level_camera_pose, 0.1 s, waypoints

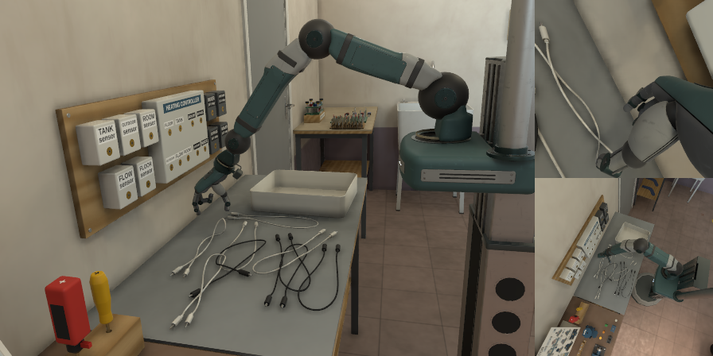R -195 457 1233, 8 98 20, -100 9 -1, 49, tips 16 3 124, 15 92 125, 6 44 74. Base. Camera 566, -2 28 96, 100 5 0
R451614558508598520400509499049t500500500i500500500m500500500 B500500500

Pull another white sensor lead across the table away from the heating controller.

R454613551515598513401515502041t500505500i500493497m500500499
